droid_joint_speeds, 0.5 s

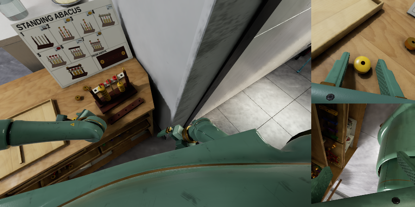R joints -15 29 -27 116 60 -70 85, 238 -107 677, 9 56 -82, -63 -61 -48, 110. L joints 68 36 -118 108 61 -131 12, 428 292 755, 54 61 -58, 75 -66 0, 46. Torso joints 307. Camera 139 -16 1323, 44 -11 -89, -25 -97 0

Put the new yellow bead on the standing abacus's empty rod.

[0.00, 0.00, 0.00, 0.00, 0.00, 0.00, 0.00, 0.00, 0.00, 0.00, 0.00, 0.00, 0.00, 0.00, 0.00, 0.79, 0.000]
